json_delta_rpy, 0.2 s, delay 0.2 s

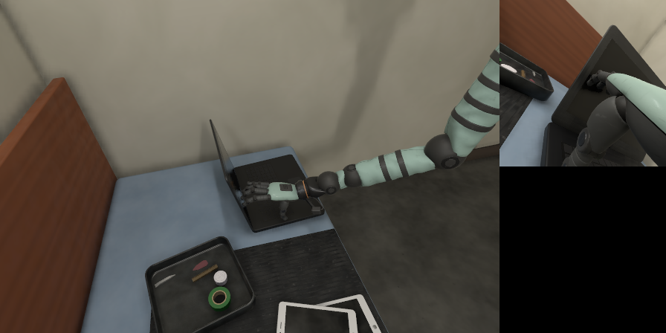R 549 217 67, 55 28 -79, 71 35 62, 96, tips 15 -38 107, 28 126 108, 5 134 105, -19 133 102, -45 125 82. Base. Camera 246 802 828, 38 -66 -65, -90 -42 -9

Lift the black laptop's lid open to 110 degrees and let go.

{"arm": {"position": {"x": 0.8, "y": 0.1, "z": -0.9}, "rotation": {"roll": -0.3, "pitch": 0.7, "yaw": -0.4}, "index": {"index_x": 1.0, "index_y": 2.7, "index_z": -1.7}}}
